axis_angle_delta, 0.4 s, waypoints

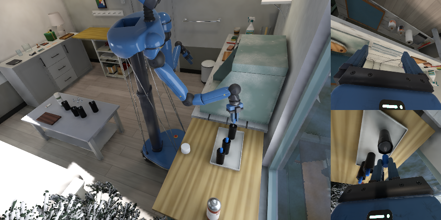R 584 -359 1058, 8 -24 -97, 93 36 0, 17. L 288 541 1050, 57 0 -82, 0 100 0, 94. Base. Camera 318 -1286 1993, -16 73 -66, 99 11 -12

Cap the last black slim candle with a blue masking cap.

right position: -0.1 0.4 -0.2; rotation: 0.47 -0.13 0.87 1.1; gripper: 0.9
left position: 0.0 0.0 0.0
base: 0.0 0.0 0.0
